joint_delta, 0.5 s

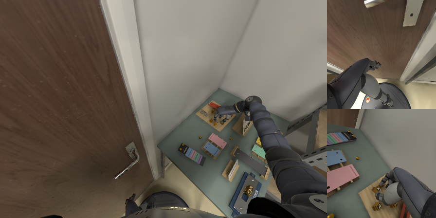R joints 33 38 -11 56 75 -84 -81, 556 -407 66, -1 1 -100, 41 91 0, 10, tips 15 29 124, 15 65 125, 6 43 74, -10 40 66, -21 39 60. L joints -39 18 -53 122 125 84 -47, 166 87 -5, 29 -31 -91, -40 -90 18, 96, tips 15 12 123, 21 -106 124, 4 -106 125, -13 -107 122, -28 -104 102. Torso joints 846. Base. Camera 129 -5 695, 66 -4 -75, -7 -100 0

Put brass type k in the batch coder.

R511493496485494505493501t500500500i500500500m500500499r500500500l499500499 L500500500500501500499500 B500500500
